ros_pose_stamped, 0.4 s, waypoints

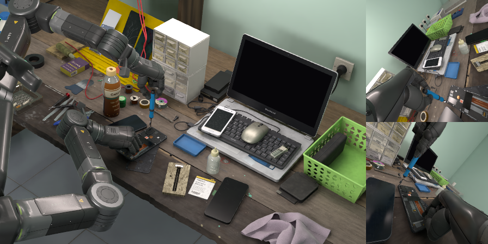R 472 230 18, 42 7 -91, 91 -2 42, 0, tips 21 44 80, 18 46 124, 6 43 74, -10 40 66, -22 38 60. L 542 347 138, 9 5 -100, -99 -5 -9, 3, tips 15 -34 123, 16 -59 126, 7 -45 62, -10 -43 56, -22 -42 51. Camera 329 -1141 1264, 16 76 -63, 99 -15 7
right_pose: {position: {x: 0.4717, y: 0.2302, z: 0.0176}, orientation: {x: 0.692, y: 0.689, z: 0.177, w: 0.125}}
right_gripper: {position: 0.0000}
right_thumb: {thumb_x: 0.0213, thumb_y: 0.0438, thumb_z: 0.0803}
right_index: {index_x: 0.0175, index_y: 0.0463, index_z: 0.1240}
right_middle: {middle_x: 0.0059, middle_y: 0.0435, middle_z: 0.0742}
right_ring: {ring_x: -0.0098, ring_y: 0.0398, ring_z: 0.0663}
right_little: {little_x: -0.0225, little_y: 0.0384, little_z: 0.0602}
left_pose: {position: {x: 0.5415, y: 0.3469, z: 0.1383}, orientation: {x: -0.723, y: 0.689, z: -0.015, w: 0.048}}
left_gripper: {position: 0.0026}
left_thumb: {thumb_x: 0.0149, thumb_y: -0.0345, thumb_z: 0.1234}
left_index: {index_x: 0.0158, index_y: -0.0587, index_z: 0.1255}
left_middle: {middle_x: 0.0065, middle_y: -0.0453, middle_z: 0.0624}
left_ring: {ring_x: -0.0104, ring_y: -0.0433, ring_z: 0.0557}
left_little: {little_x: -0.0221, little_y: -0.0421, little_z: 0.0507}

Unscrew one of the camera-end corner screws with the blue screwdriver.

right_pose: {position: {x: 0.4719, y: 0.2302, z: 0.0172}, orientation: {x: 0.692, y: 0.689, z: 0.176, w: 0.125}}
right_thumb: {thumb_x: 0.0210, thumb_y: 0.0441, thumb_z: 0.0800}
right_index: {index_x: 0.0172, index_y: 0.0487, index_z: 0.1245}
right_middle: {middle_x: 0.0063, middle_y: 0.0435, middle_z: 0.0740}
right_ring: {ring_x: -0.0098, ring_y: 0.0398, ring_z: 0.0662}
right_little: {little_x: -0.0224, little_y: 0.0384, little_z: 0.0607}
left_pose: {position: {x: 0.5420, y: 0.3487, z: 0.1374}, orientation: {x: -0.937, y: 0.345, z: 0.010, w: 0.052}}
left_gripper: {position: 0.0000}
left_thumb: {thumb_x: 0.0162, thumb_y: -0.0463, thumb_z: 0.1195}
left_index: {index_x: 0.0181, index_y: -0.0448, index_z: 0.1207}
left_middle: {middle_x: 0.0065, middle_y: -0.0446, middle_z: 0.0632}
left_ring: {ring_x: -0.0106, ring_y: -0.0436, ring_z: 0.0554}
left_little: {little_x: -0.0217, little_y: -0.0421, little_z: 0.0507}
